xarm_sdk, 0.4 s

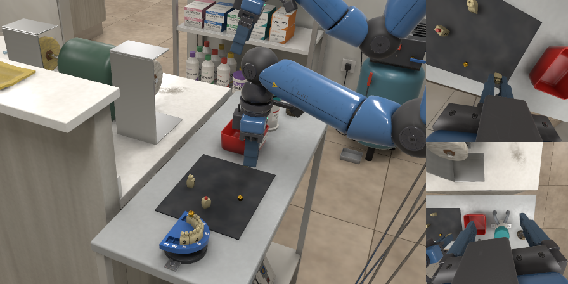R 558 -223 233, 25 0 -97, 0 -100 0, 94. L 470 38 60, 0 -1 -100, 4 -100 1, 15. Base. Camera 364 870 632, 19 -82 -54, -97 -25 4
right.set_servo_cartesian([557.9, -222.6, 232.8, 179.9, -14.4, 0.1])
right.set_gripper_position(850)
left.set_servo_cartesian([470.0, 37.8, 59.9, 179.6, 0.1, 2.1])
left.set_gripper_position(132)
base.move(0.0, 0.0, 0.0)

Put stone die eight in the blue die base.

right.set_servo_cartesian([558.0, -222.3, 232.8, 179.8, -14.4, 0.1])
left.set_servo_cartesian([496.3, 95.3, 95.0, 179.8, 0.2, 46.6])
left.set_gripper_position(76)
base.move(0.1, -0.1, 0.0)
